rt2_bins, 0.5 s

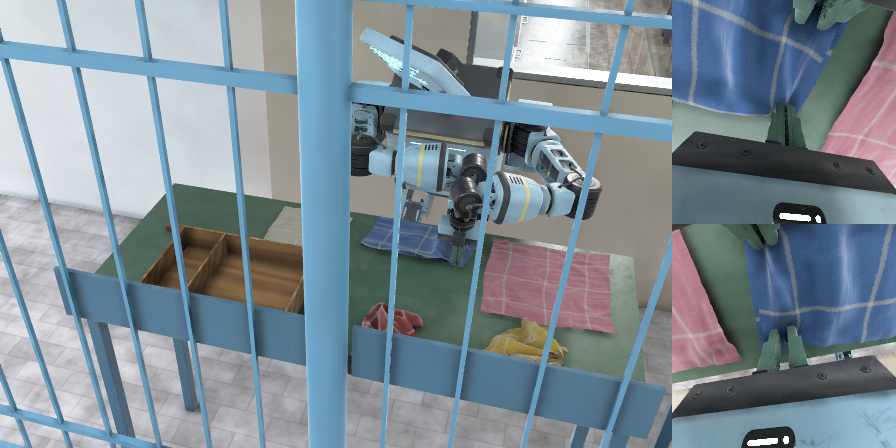R 407 133 14, 4 1 -100, 1 -100 -1, 12. L 514 129 14, -7 0 -100, 0 100 0, 2. Base. Camera 2024 281 1170, -78 -25 -58, -31 95 0

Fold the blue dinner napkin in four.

0 128 130 133 124 132 127 175 128 128 128 128 128 128 248 128 128 128
